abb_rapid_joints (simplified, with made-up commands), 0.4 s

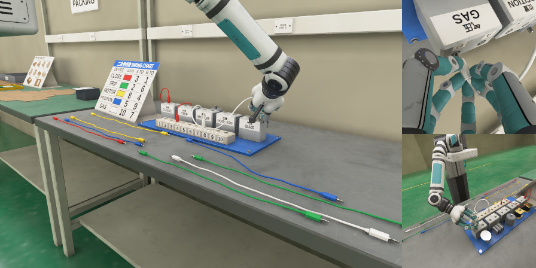R joints 39 88 43 73 59 -125, 770 -307 128, 69 49 -52, 40 35 85, 11, tips 0 -25 145, 11 -1 146, 4 5 143, -6 6 144, -10 -4 146. Torso joints 852. Camera -80 -672 302, 77 57 -29, 59 -80 2
MoveAbsJ [38.9,87.5,43.1,73.2,58.9,-124.6], v10, fine, tool0;
g_MoveTo 11.0;
Set_thumb [0.0,-25.5,145.3];
Set_index [11.2,-1.2,146.0];
Set_middle [4.4,5.4,142.6];
Set_ring [-5.7,5.8,144.3];
Set_little [-10.1,-4.3,146.1];
Set_torso [851.5];

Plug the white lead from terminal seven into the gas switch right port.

MoveAbsJ [36.3,83.4,45.4,59.7,52.5,-114.1], v150, fine, tool0;
g_MoveTo 14.1;
Set_thumb [0.0,-3.9,132.9];
Set_index [-22.2,6.8,118.6];
Set_middle [-11.3,-15.8,121.5];
Set_ring [12.8,-18.1,119.5];
Set_little [21.1,7.5,119.1];
